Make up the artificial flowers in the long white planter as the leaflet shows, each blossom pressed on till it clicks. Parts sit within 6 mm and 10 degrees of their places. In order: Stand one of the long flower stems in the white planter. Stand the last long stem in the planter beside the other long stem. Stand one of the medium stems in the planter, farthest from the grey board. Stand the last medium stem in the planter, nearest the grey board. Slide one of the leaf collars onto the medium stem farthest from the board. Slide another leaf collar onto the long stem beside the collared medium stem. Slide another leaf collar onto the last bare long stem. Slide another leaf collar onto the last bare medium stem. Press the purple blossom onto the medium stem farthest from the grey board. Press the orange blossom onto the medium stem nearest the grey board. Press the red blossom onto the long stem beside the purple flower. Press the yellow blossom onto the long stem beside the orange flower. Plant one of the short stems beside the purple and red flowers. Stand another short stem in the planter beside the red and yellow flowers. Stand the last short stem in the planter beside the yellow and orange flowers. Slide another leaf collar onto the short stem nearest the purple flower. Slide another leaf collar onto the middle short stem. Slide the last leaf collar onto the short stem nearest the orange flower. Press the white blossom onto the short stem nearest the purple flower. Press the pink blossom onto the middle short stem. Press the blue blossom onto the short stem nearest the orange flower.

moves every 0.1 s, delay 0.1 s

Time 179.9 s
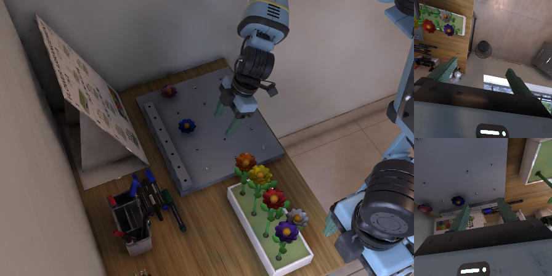C554 R499760451464592485540501408061e547678524 L549680318499600500541500409110e619644292

R468513541e509499512
R467510541e508499510
R468512542e505501506
R468513541e503502503
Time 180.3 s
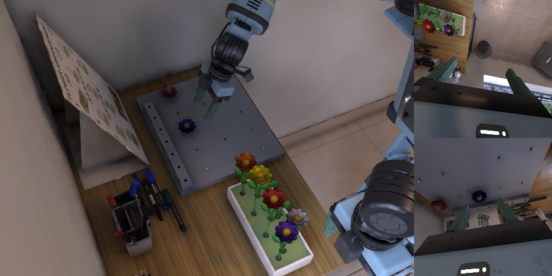C554 R485765470464592485540501408061e550678528 L549681318500600500541500409110e619645292

R468513541e500503499
R468515540e497506495
R467516540e494509491
R468517538500500501500
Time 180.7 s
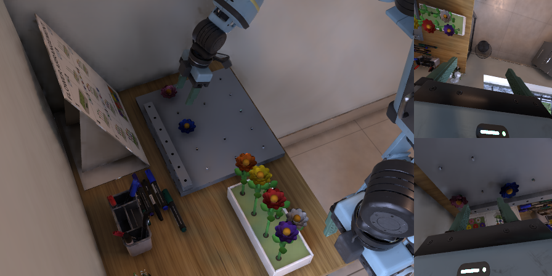C554 R471772488464592485540500408061e549680525 L549681318499600500541500409110e619645292

R474513532
R482509523
R491505512
hold
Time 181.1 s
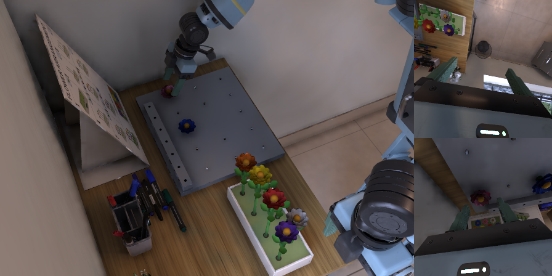C554 R463776499464592484540500408061e547686521 L548680318499600500541500409110e619645292

R499500501
hold
hold
R498511498500500500503
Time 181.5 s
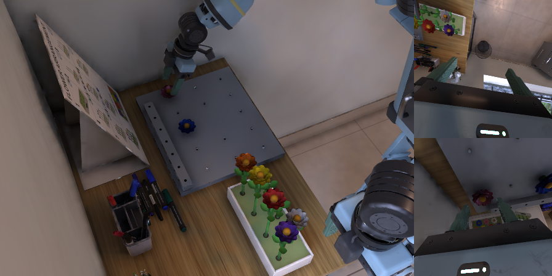C554 R463776499464592484540500408061e547686521 L548681318499600500541500409110e619645292

R496521497
R495523497
R495517498
R498510499
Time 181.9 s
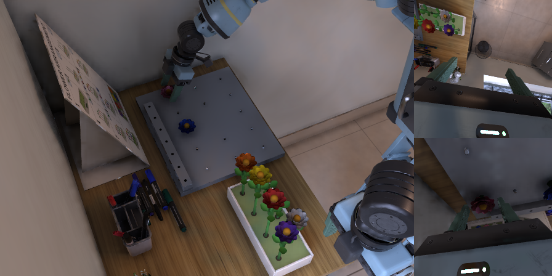C554 R461785498464592484540500408064e545692515 L548681318500600500541500409110e619645292

hold
hold
hold
R500500500501500500474
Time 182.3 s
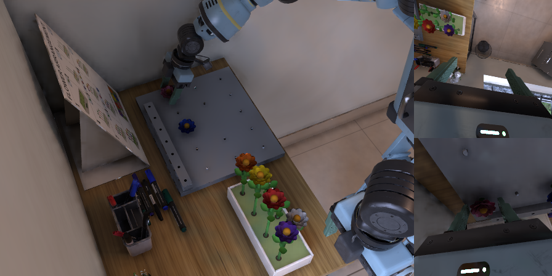C554 R461786498464592484540500408064e545693515 L549680318499600500541500409110e619645292

hold
hold
R500500500
R500498500
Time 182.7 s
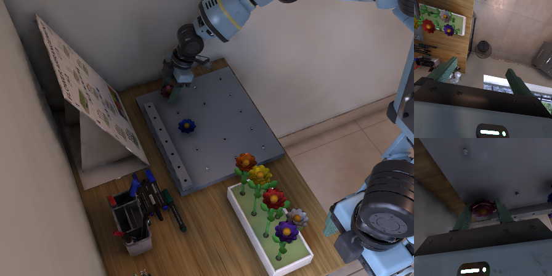C554 R461786498464592485540501408050e545693515 L548681318499600500541500409110e619645292

R500491500
R501482499
R507472492e503475516
R515465483
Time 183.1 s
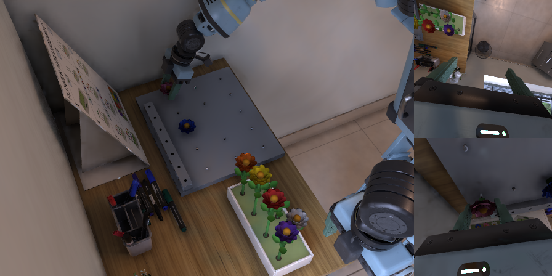C554 R462778496463592485540501408050e546687519 L548681318500600500541500409110e619645292

R523467474499500499500
R529475467
R532481463
R533484461
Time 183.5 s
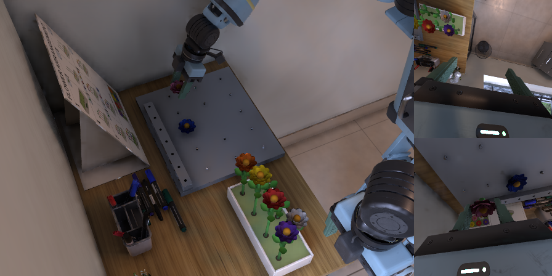C554 R473766483464592485540501408050e550678527 L549681318500600500541500409110e619645292

R533487460
R533489460e499494499
R533490460
R534490460
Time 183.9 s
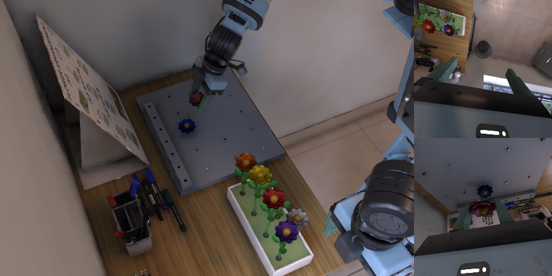C554 R487761465463592485540501408050e550675527 L549680318499600500541500409110e619644292

R534491461
R533490461
R534490461e488499484
R534490462e486498481
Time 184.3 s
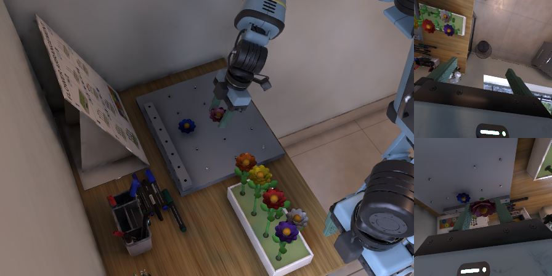C554 R502757447463592485540501408050e546676522 L548681318500600500541500409110e619644292

R533489462
R533489461
R533489461
R533489461e483501464
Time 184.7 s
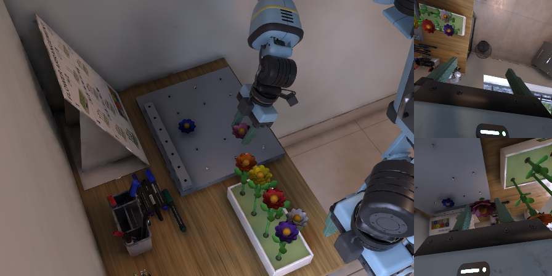C554 R516752430463592485539500408050e539677511 L548680318499600500541500409110e619645292

R532489460e483500459
R530490459e484501455
R528492457e486503451
R525493455e489503448
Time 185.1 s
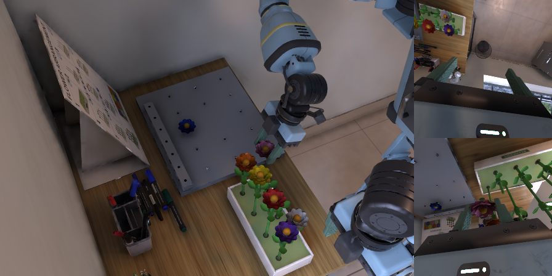C554 R530747412463592485539500408050e532677492 L548681318500600500541500409110e619645292

R519496453
R513500452
R506503459
R501504470500500500500
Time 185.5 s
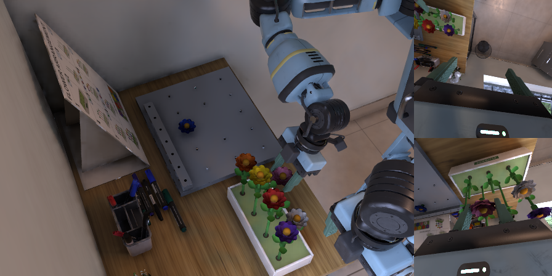C554 R535747391463592485539500408050e530680471 L549681318500600500541500409110e619645292

R499503485
hold
hold
hold
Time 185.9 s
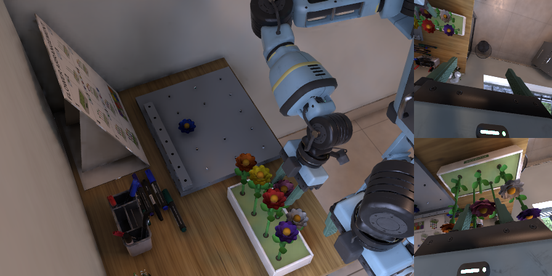C554 R535748388463592485539500408050e530681467 L548680318499600500541500409110e619645292

R500507500
R501513501e501504499
R501515501
R500514500
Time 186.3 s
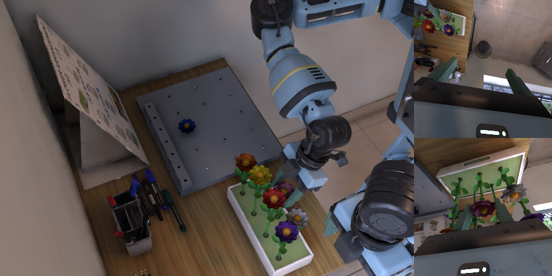C554 R535752388463592485539500408050e531683466 L548680318499600500541500409110e619645292

R500514500
R499512500
R500512500
R501514501500500500500
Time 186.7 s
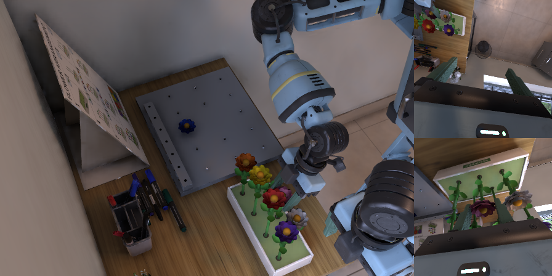C554 R535756387463591484539500408050e531685466 L549680318499600500541500409110e619644292

R501514502
hold
R500507503
R500501503
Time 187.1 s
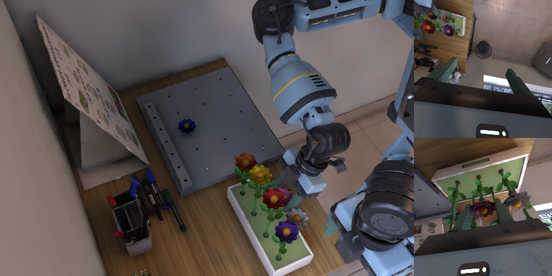C554 R535756387462591484539500408050e531686466 L549681318500600500541500409110e619645292

R499500502
hold
hold
hold
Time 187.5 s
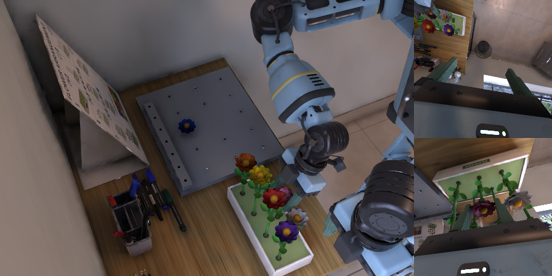C554 R535756388463592484539500408050e531686467 L549680318499600500541500409110e619645292

R499500501501500500510
R500500501501500500504
R501498500
R504487501e498490499
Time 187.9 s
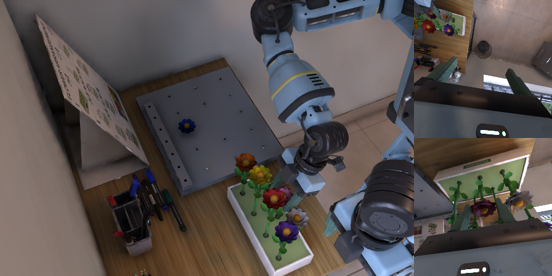C554 R535756388463592485539500408054e531686467 L548680318499600500541500409110e619645292

R505476505e497484503
R502473515e497483515
R497477526e497484527
R488486537e499488541
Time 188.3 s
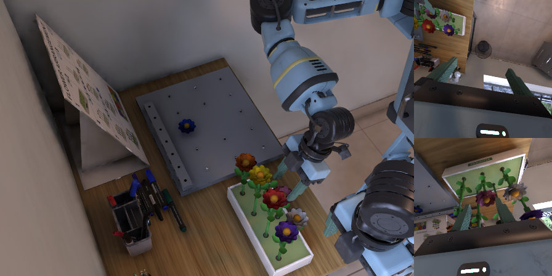C554 R536745394463592484539500408054e530678473 L549680318499600500541501409110e619645292

R481497544e503493550
R476505545e507497551
R474513542e510500548
R472519539e511503542
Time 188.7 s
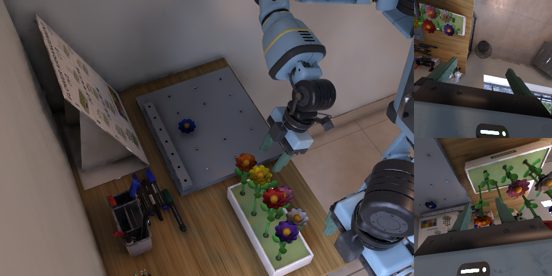C554 R527747414463592484540500408054e533677495 L549681318500600500541500409110e619645292

R469521536e512504536
R468524534e512505531
R467523532e512504526
R466522533e511503522
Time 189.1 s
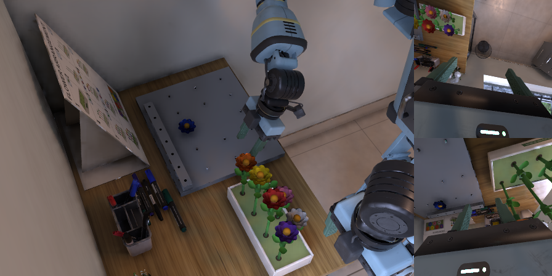C554 R513756429463592485540501408054e538678509 L549680318499600500541500409110e619644292

R465520533e510502520
R465519534e509501517
R465517535e508501514
R465516535e507501511
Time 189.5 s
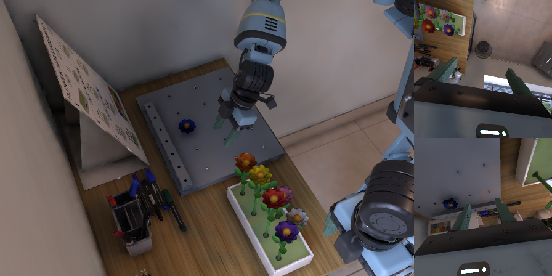C554 R497765444463592485540501408054e542679516 L548680318499600500541500409110e619645292

R466518535e505502507
R465519533
R467521531
R472517526
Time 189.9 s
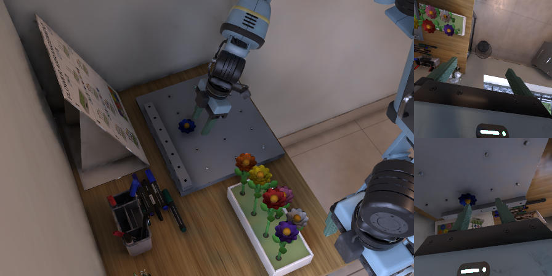C554 R483773459464592485540501408054e544681518 L548681318499600500541500409110e619645292

R480511519
R489505510500500501500
hold
hold
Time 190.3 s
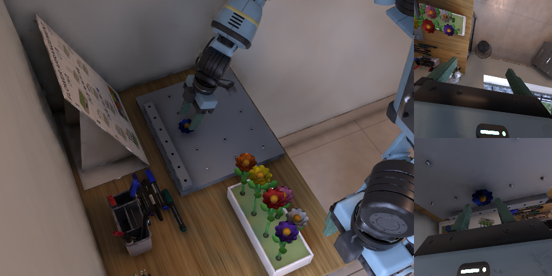C554 R477776465463592485540501408054e543682517 L549680318499600500541500409110e619645292

hold
R498511499500500500510
R496521497
R496523497
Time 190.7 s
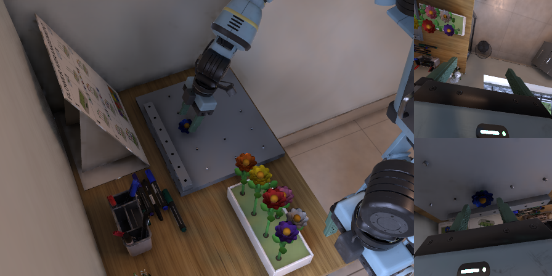C554 R476781464463592485540501408064e542685514 L549681318499600500541500409110e619645292

R496517498e495507488
R498509499
hold
hold
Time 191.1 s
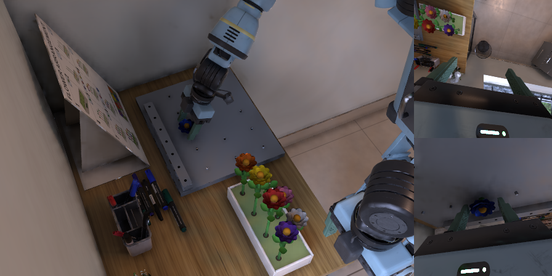C554 R475785464463592485540501408064e541687511 L549680318499600500541500409110e619645292

hold
R500501500500500500474
hold
hold
hold
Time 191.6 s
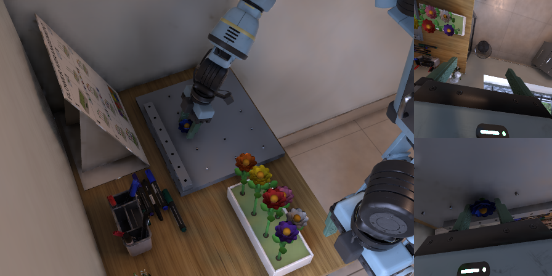C554 R475786464463592485540501408050e541687511 L548681318499600500541500409110e619645292

R500498500
R500491500
R501482499
R508473493
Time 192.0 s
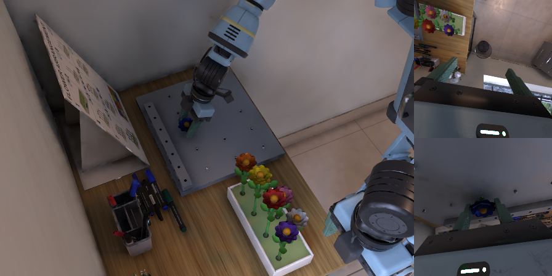C554 R476782463463592485540501408050e542685513 L548681318500600500541500409110e619645292

R517467487
R526469479
R533475474500500499500
R536481471e499492501
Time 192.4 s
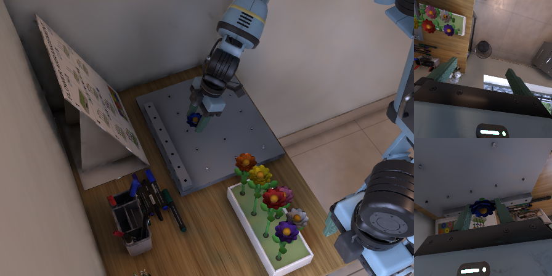C554 R486769455463592485540501408050e544680518 L549680318499600500541500409110e619645292

R536484470
R537486469
R538487469
R538489469
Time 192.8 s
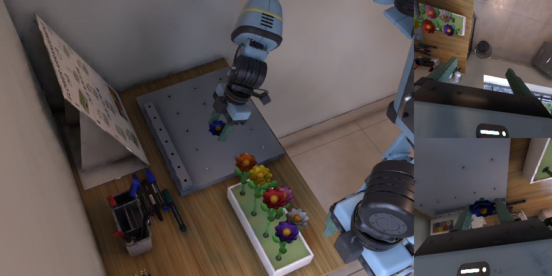C554 R502762441463592485540501408050e542679516 L548680318499600500541500409110e619645292

R537488469e490499482
R537487469
R536487468
R535487466
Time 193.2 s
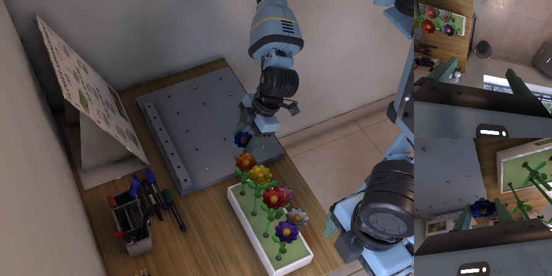C554 R518756427463592485540501408050e538679507 L548681318500600500541500409110e619645292

R532486464e487500464
R524485461e487497458
R516484459
R507487465
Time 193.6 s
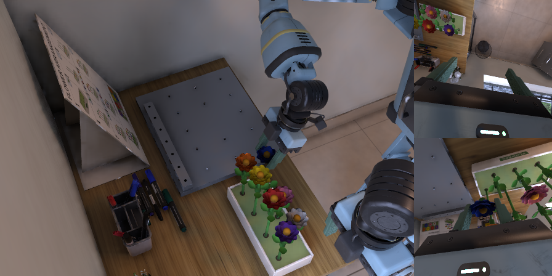C554 R529750410463592485540500408050e532679490 L549681318500600500541500409110e619645292

R499490474
R497494486
R499498496
hold
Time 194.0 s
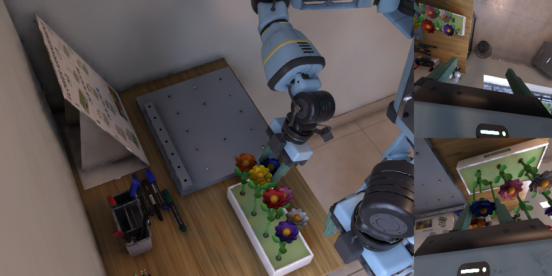C554 R529747403463592484540500408050e531678484 L548681318499600500541500409110e619645292

hold
R501507501
R502513502
R502516501
R501516500
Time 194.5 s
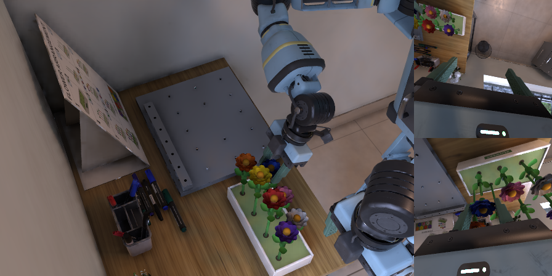C554 R529751403463592484540500408050e531681484 L548681318499600500541500409110e619645292

R500514500e500505497
R499511500
R500511500
R501513501
